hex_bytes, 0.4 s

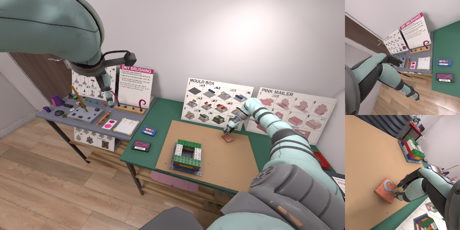R 378 546 460, 0 100 0, -92 0 -39, 12, tips 13 26 105, 18 51 106, 3 51 105. L -187 203 301, 0 100 0, 52 0 -86, 81, tips 13 10 103, 18 -89 104, 3 -90 105. Base. Camera 599, 3 67 74, 100 -5 0

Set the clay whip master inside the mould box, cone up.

800800800800800800FFF80783E7E87FC7DC7EF7FF7F57FB800800800800800800000800800800800800800800800800800800800
